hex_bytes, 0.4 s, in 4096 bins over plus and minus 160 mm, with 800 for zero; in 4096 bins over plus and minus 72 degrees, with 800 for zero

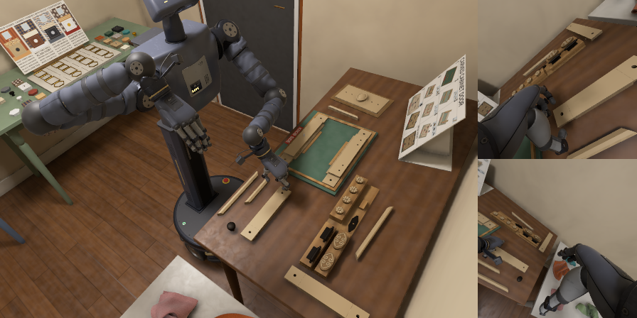R -199 600 667, 0 100 0, 78 0 -62, 96, tips 15 -12 123, 21 106 124, 4 106 125, -13 107 122, -28 104 102. L 31 986 781, -1 100 1, -79 -2 62, 36, tips 15 -12 112, 15 -82 114, 6 -43 74, -10 -40 66, -22 -39 59. Base. Camera 1052, -8 72 68, 99 11 0

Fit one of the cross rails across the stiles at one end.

800800800800800800000800800800800800800800800800800800800800800800BE17338578067FF8009FA800800800800800800800800800800800800800800800800800800
